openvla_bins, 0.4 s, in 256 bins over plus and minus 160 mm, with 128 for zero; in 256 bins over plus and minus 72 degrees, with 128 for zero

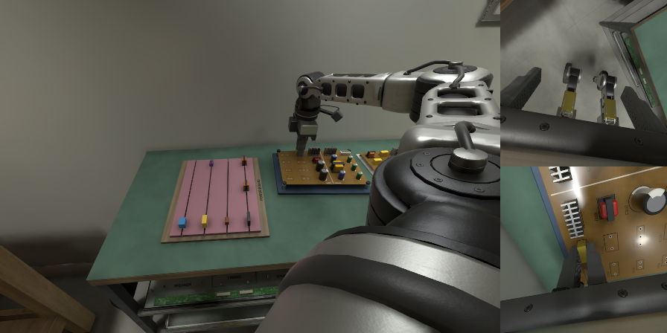R 160 -51 701, 0 77 64, 1 64 -77, 10. L -340 162 200, 0 77 64, 64 -49 59, 110. Base. Head -50 40. Camera 1274, 0 -77 -64

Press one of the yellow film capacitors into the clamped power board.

128 128 128 128 128 128 57 128 128 128 128 128 128 255 128 128 128 128 128
